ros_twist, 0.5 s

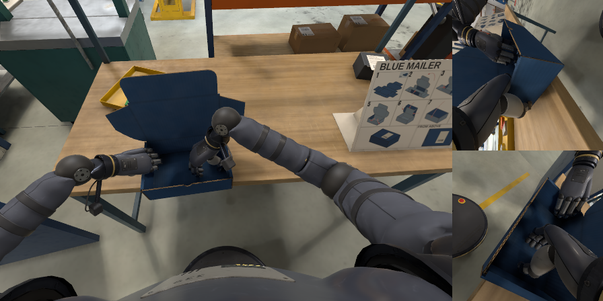R 422 21 844, 2 -22 -97, -8 97 -22, 46, tips 15 17 124, 21 80 125, 4 76 125, -12 77 121, -27 80 109. L 456 224 846, 53 3 -85, -6 100 0, 4, tips 12 -44 122, 20 -62 125, 5 -63 124, -12 -63 122, -28 -63 109. Base. Head -5 57. Camera 118 -7 1428, 54 -5 -84, -9 -100 0

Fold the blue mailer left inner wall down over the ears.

right_twist: {linear: {x: 0.000, y: 0.129, z: 0.001}, angular: {x: 0.00, y: 0.01, z: 0.09}}
right_gripper: {position: 0.048}
right_thumb: {thumb_x: 0.000, thumb_y: 0.000, thumb_z: 0.000}
right_index: {index_x: 0.001, index_y: -0.010, index_z: 0.003}
right_middle: {middle_x: 0.000, middle_y: 0.000, middle_z: 0.000}
right_ring: {ring_x: 0.000, ring_y: 0.000, ring_z: 0.000}
right_little: {little_x: 0.000, little_y: 0.000, little_z: 0.000}
left_twist: {linear: {x: -0.015, y: 0.133, z: 0.000}, angular: {x: 0.00, y: -0.01, z: 0.08}}
left_gripper: {position: 0.000}
left_thumb: {thumb_x: 0.000, thumb_y: 0.000, thumb_z: 0.000}
left_index: {index_x: 0.000, index_y: 0.000, index_z: 0.000}
left_middle: {middle_x: 0.000, middle_y: 0.000, middle_z: 0.000}
left_ring: {ring_x: 0.000, ring_y: 0.000, ring_z: 0.000}
left_little: {little_x: 0.000, little_y: 0.000, little_z: 0.000}
cmd_vel: {linear: {x: 0.000, y: 0.000}, angular: {z: 0.000}}
head: {pan: 0.00, tilt: 0.00}
